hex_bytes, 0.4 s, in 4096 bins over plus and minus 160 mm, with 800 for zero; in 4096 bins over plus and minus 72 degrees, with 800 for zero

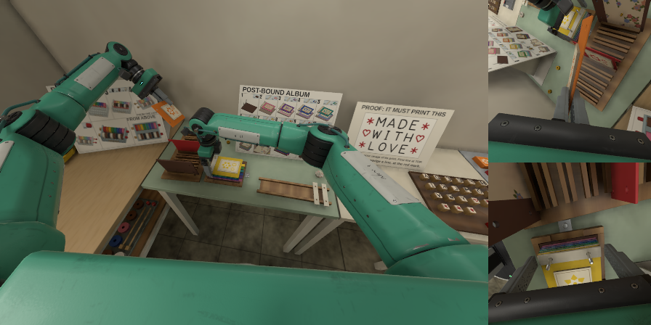R -131 534 443, 1 100 0, 17 0 99, 109. L -313 364 617, 64 75 -17, -77 61 -17, 5. Camera 1391, 0 77 64, 100 0 0

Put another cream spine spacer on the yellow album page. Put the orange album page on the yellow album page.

7EE7D463E7A681B7A20009777539368528D7930FFF
